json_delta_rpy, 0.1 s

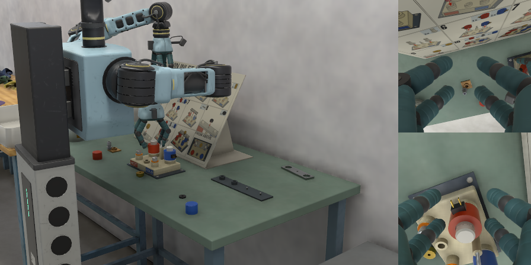R 280 130 841, 0 0 -100, 98 -22 0, 45, tips 19 -31 131, 19 30 131, -19 30 131, -19 -30 131. L 402 284 1033, 0 0 -100, -17 -99 0, 24, tips 19 20 131, 19 -20 131, -19 -19 131, -19 19 131. Base. Camera -462 -1439 1354, 49 83 -27, 86 -51 -1

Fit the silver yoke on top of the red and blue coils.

{"right": {"position": {"x": -0.5, "y": -0.7, "z": 7.3}, "grip": 0.42}}
